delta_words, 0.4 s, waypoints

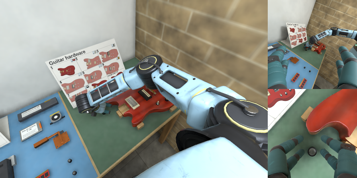R -174 621 395, 13 88 46, 97 0 -26, 37, tips 18 -27 131, 19 26 131, -19 26 131, -19 -27 131. L -469 300 -62, 51 14 85, 82 -37 -44, 112, tips 19 66 131, 19 -66 131, -19 -66 131, -19 66 131. Base. Head -38 49. Camera 659, 0 75 66, 100 0 0

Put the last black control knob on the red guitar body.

R down 13 tipaway 0 close 1i500500500m500500500r500499500 L right 0 tipaway 0 B500500500
